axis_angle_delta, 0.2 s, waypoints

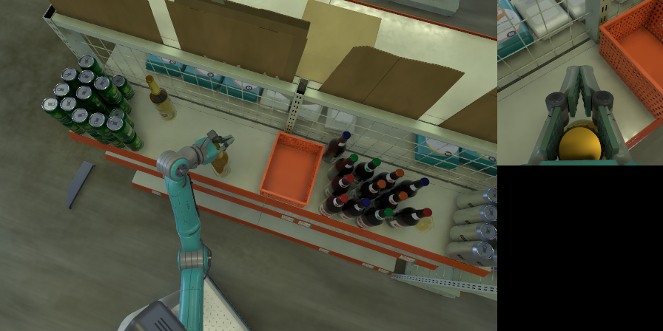R 872 515 1188, 86 -2 -52, -3 -100 -1, 5. Camera 673 186 2171, 19 21 -96, 76 -66 0

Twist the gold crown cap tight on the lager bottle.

position: 0.3 -0.1 -1.8; rotation: -0.25 -0.59 -0.77 3.5; gripper: 0.0
